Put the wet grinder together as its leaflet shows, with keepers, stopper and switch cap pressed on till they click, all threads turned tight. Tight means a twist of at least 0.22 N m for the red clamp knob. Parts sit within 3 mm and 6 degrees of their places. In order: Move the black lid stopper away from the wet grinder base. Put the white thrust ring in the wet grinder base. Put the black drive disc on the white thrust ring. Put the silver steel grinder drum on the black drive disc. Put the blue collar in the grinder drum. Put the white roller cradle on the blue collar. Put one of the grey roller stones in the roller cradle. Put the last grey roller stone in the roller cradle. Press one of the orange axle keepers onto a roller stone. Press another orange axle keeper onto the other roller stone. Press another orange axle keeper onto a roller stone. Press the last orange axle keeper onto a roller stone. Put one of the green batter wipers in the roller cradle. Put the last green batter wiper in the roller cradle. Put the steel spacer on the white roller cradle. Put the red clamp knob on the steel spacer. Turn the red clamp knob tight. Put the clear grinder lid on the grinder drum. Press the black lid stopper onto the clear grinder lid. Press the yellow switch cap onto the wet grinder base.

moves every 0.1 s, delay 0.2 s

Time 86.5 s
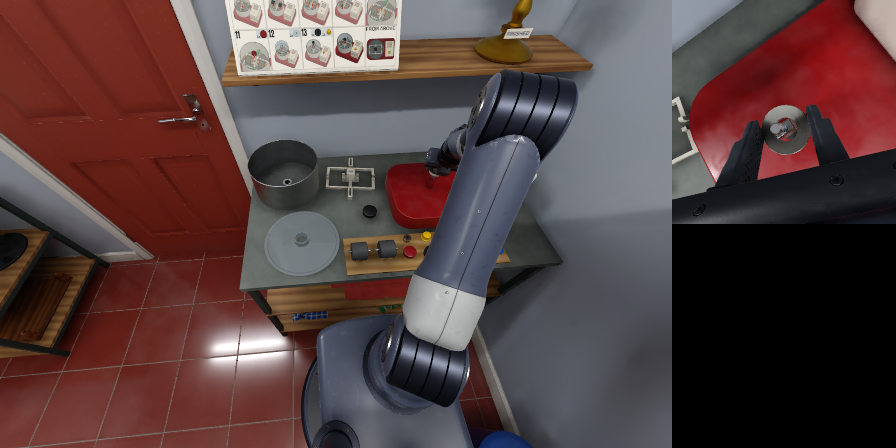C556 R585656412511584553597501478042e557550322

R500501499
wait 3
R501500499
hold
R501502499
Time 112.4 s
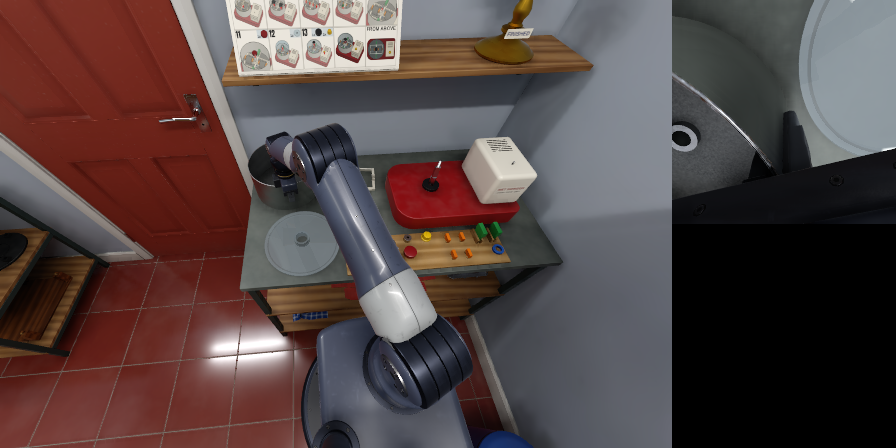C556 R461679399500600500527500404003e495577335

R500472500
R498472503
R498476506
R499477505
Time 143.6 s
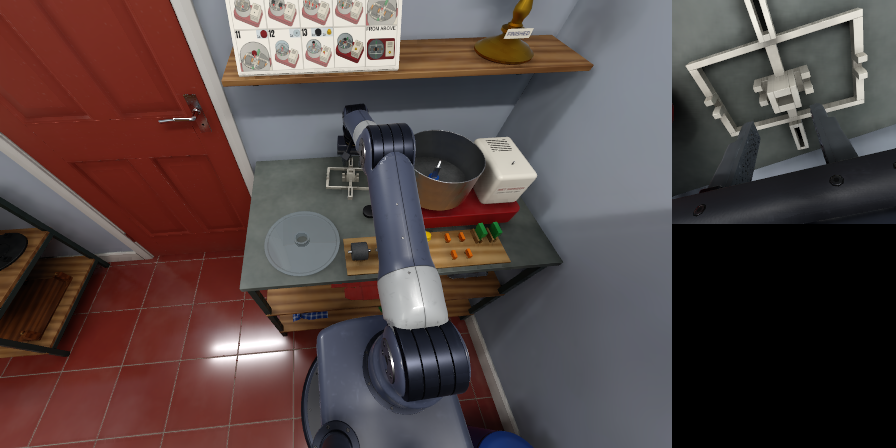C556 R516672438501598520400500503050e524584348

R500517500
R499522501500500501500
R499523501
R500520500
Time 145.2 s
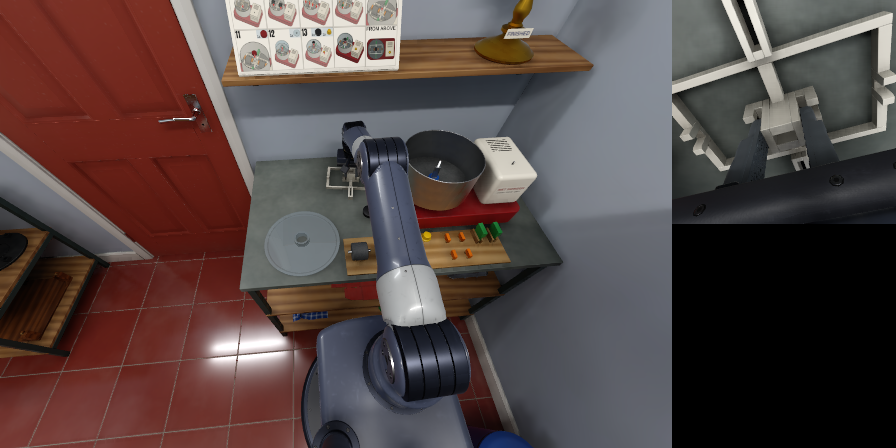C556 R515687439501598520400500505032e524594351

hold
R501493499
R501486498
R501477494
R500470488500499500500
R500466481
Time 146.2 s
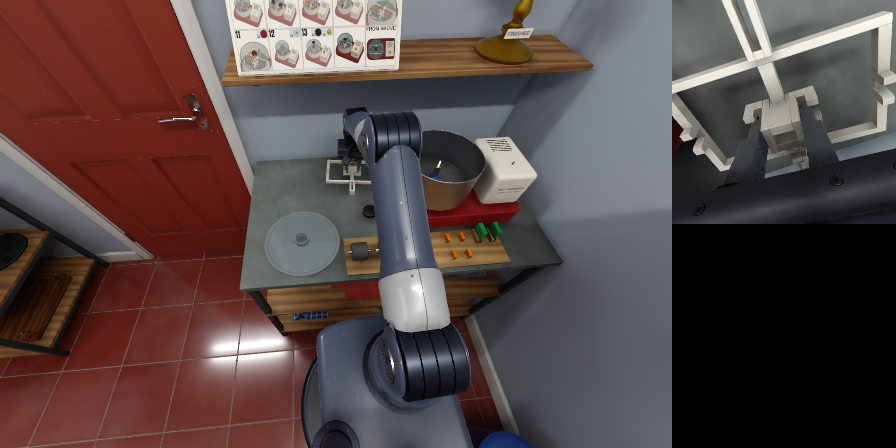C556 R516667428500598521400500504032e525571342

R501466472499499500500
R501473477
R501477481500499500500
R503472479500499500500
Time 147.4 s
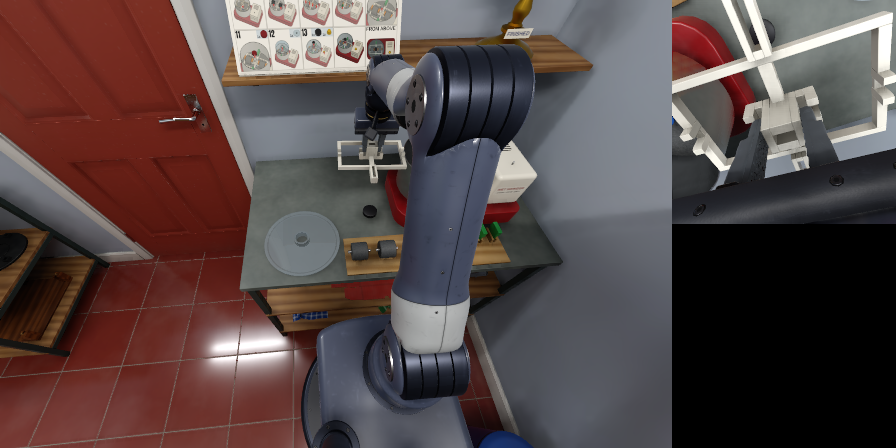C556 R529620400499598520400500498032e533536308

R520486504
R522487506
R529485508500499500500
R539487509
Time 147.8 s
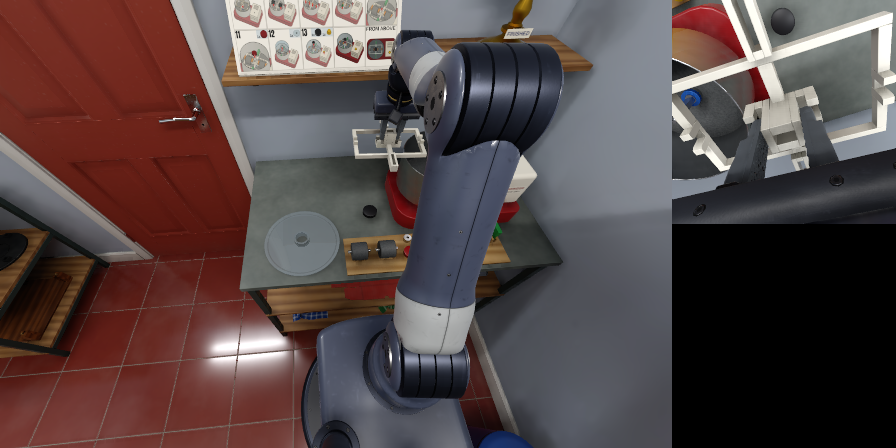C556 R541612402499598520400500497032e537536308

R547490511500499500500
R551500510500499500500
R547510508500498500500
R536514505
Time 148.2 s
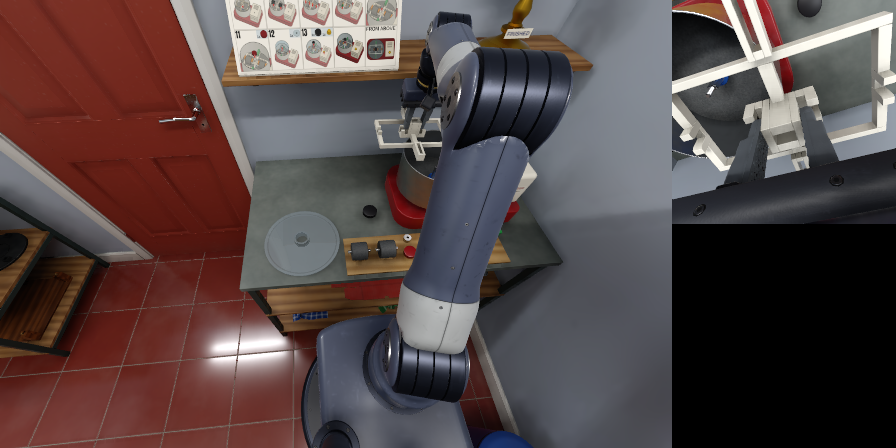C556 R559609406498598519400499495032e544540313

R525515502
R519514500
R517515500501499500500
R522522501
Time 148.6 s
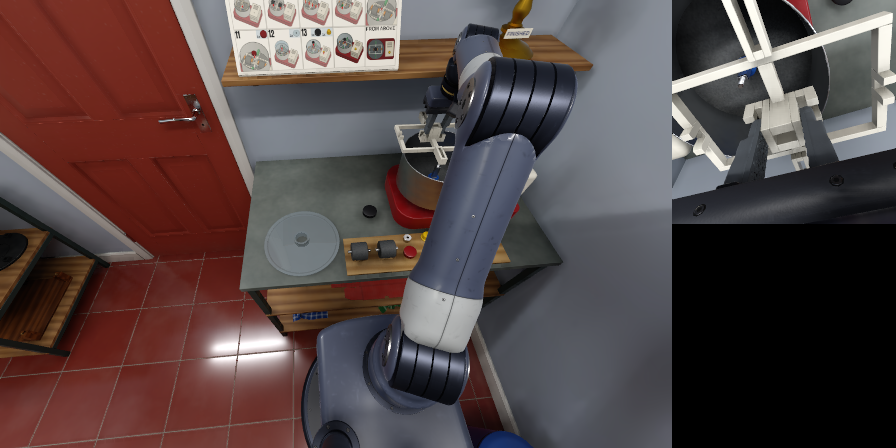C556 R572616408498598520400499494032e550544317

R527527501500499500500
R525528500
R519524500
R511519499
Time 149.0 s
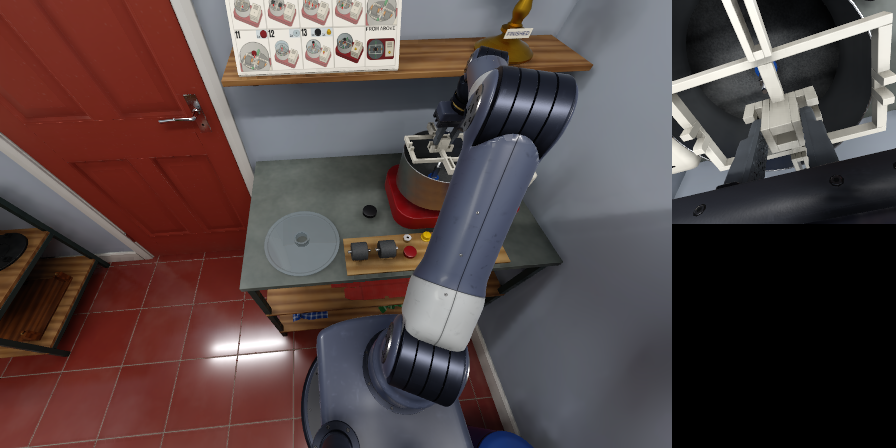C556 R582628409497598520400499492032e556548321

R504513499
R500506499
hold
hold
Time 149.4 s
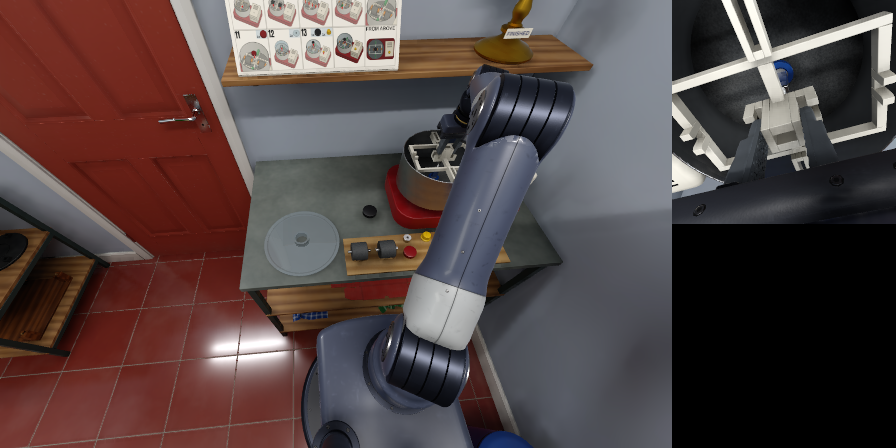C556 R585634409498598520400499492032e558551323

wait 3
R499499498
hold
R499498499
hold
hold
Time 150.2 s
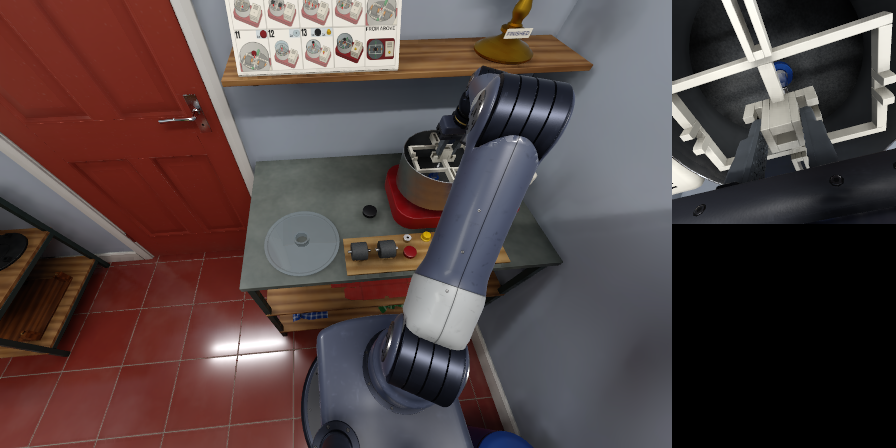C556 R585634409498598520400499492032e558551323

R500499499
R500499500500499500500
R500500500499499500500
R499502500
R499504499
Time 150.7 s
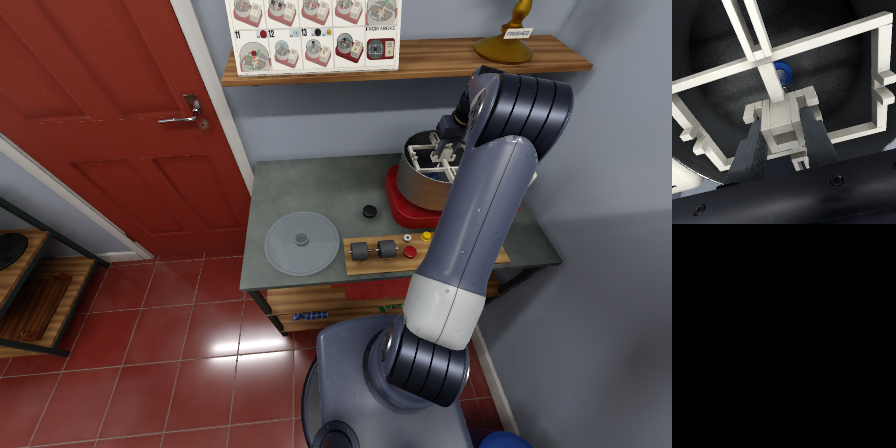C556 R585634410498598520400499491032e558551323

R500504499
R501504499
R500504499
R500505498
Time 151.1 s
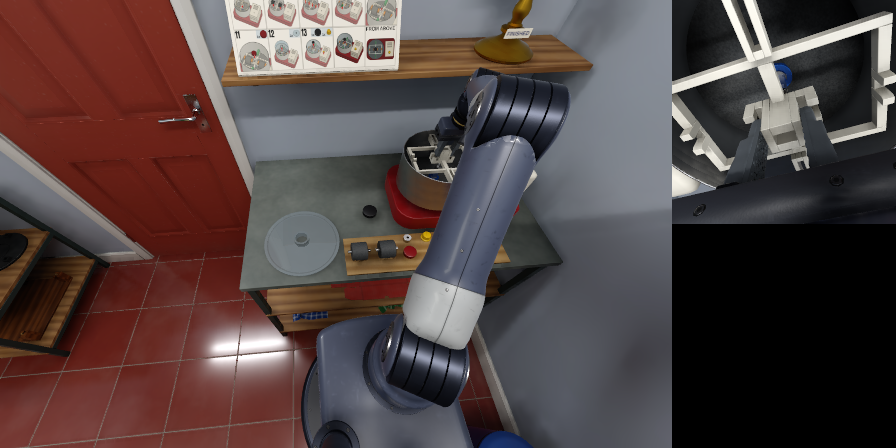C556 R585636410498598519400499491032e558552324

R500504498
R500504499
R499504499
R499504499
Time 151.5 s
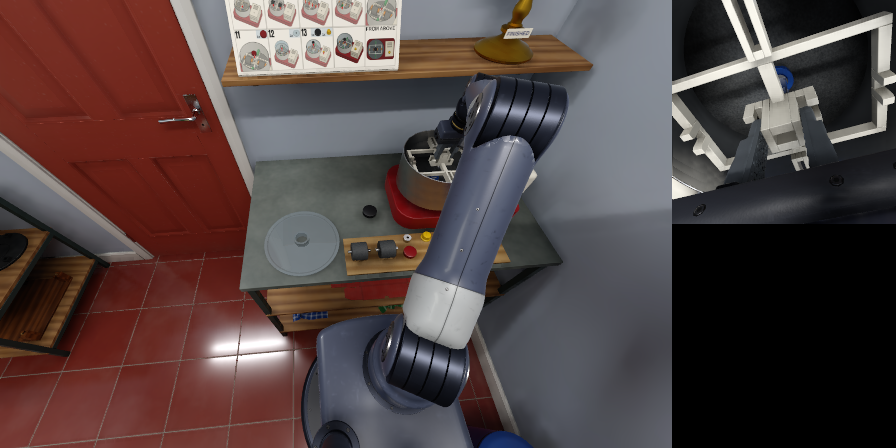C556 R585639410498598519400499491032e558553325

R500504499
R500505499
R500505499
R500504499
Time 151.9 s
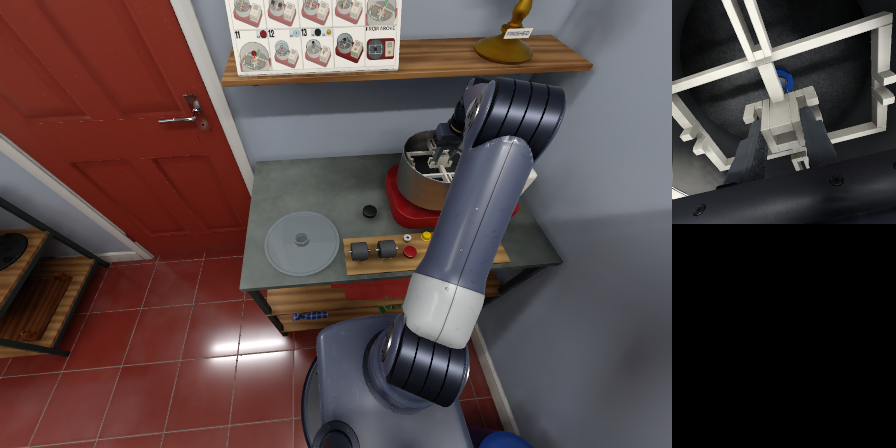C556 R585641410498598519400499491032e558553325

R500504498
R500504498
R500505498
R500505498
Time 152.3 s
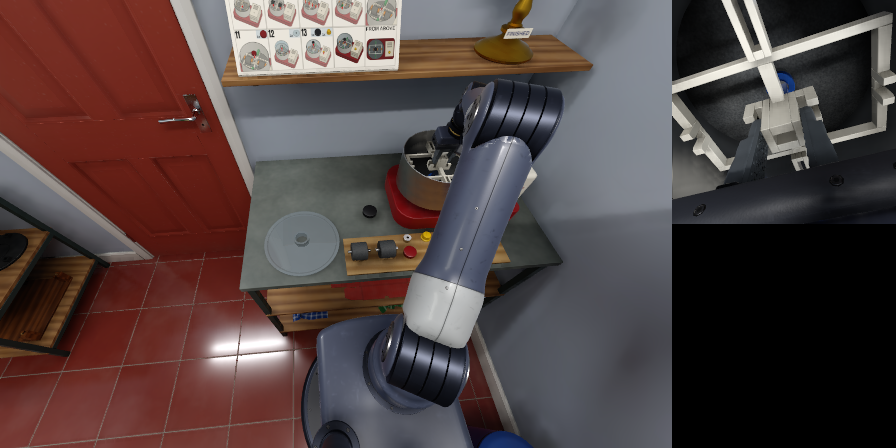C556 R585644410498598519400499491032e559554326

R500504498
R499504498
R499504498
R499505498
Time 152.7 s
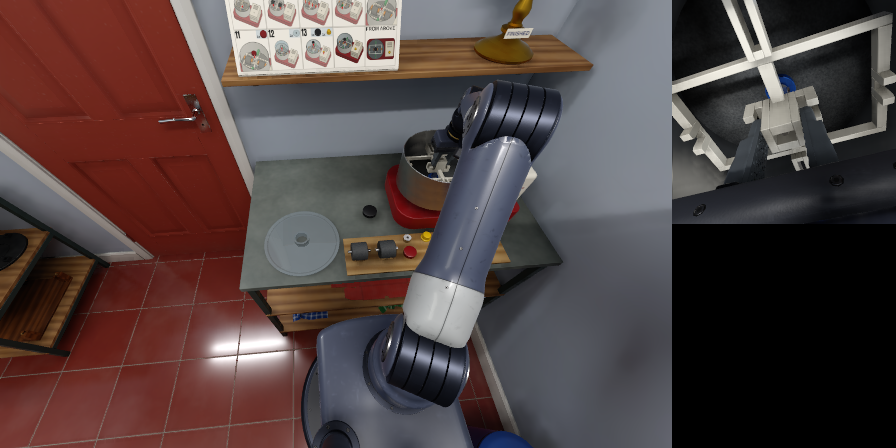C556 R585646410498598519400499491032e559555326

R500505498
R500505498
R499505498
R499505498
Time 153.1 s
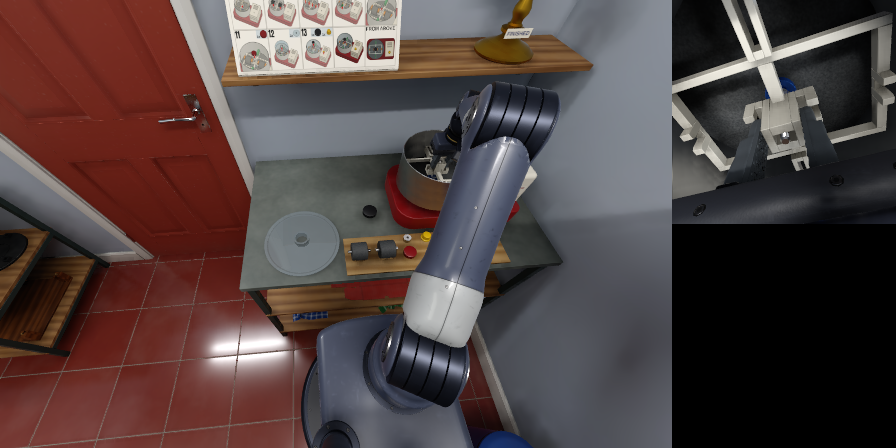C556 R585649410498598519400499491032e559555327

R499504498
R499505498
R499505498
R499505498
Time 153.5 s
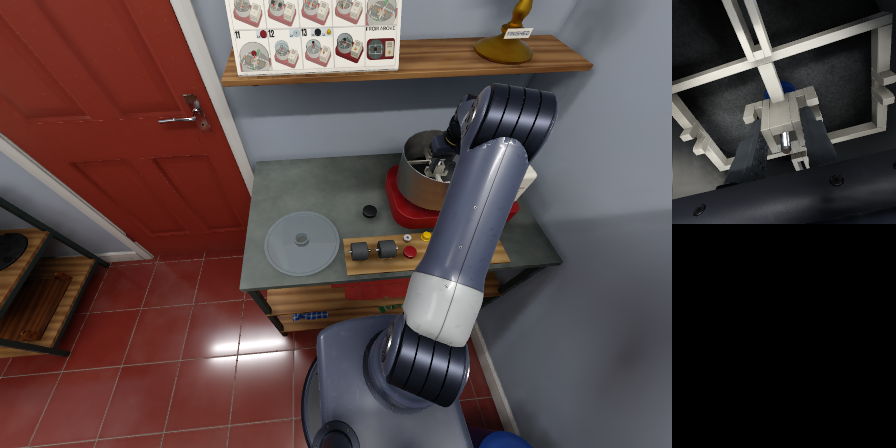C556 R585651410498598519400500491032e559556328

R499504497
R499504497
hold
R500497498500500500500
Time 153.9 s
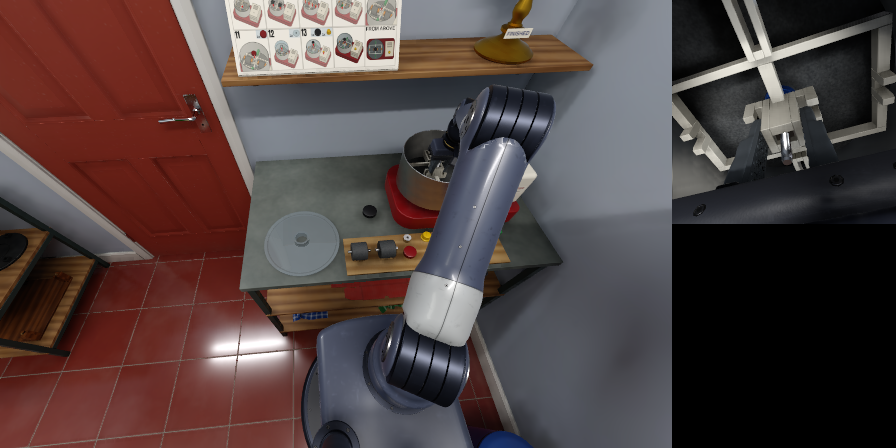C556 R585654410498598520400500491032e559557328

hold
hold
hold
hold
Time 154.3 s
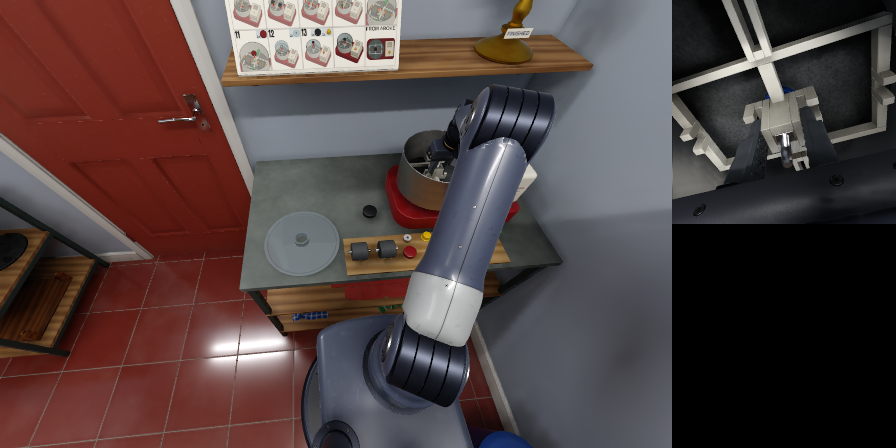C556 R585654410498598520400500492032e559557328

hold
R500499499
hold
hold
hold
R500499499500500500511
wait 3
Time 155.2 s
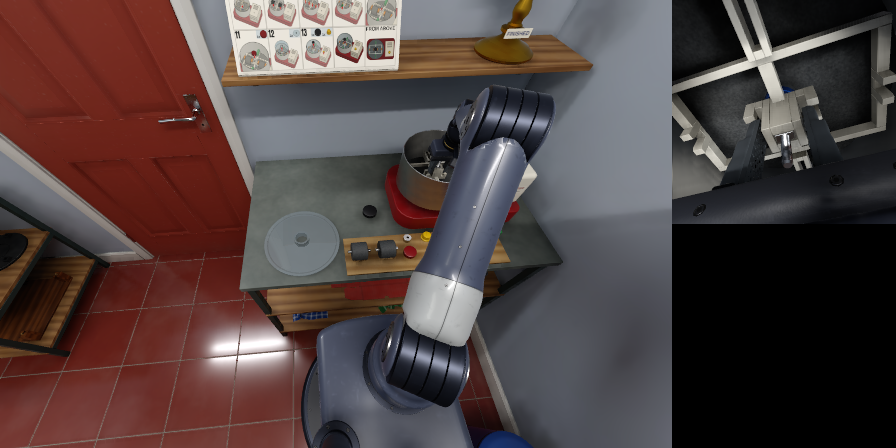C556 R585654410498598520400500492043e560557329

R500497499
R500492498499500500500
R499485498
R499478499
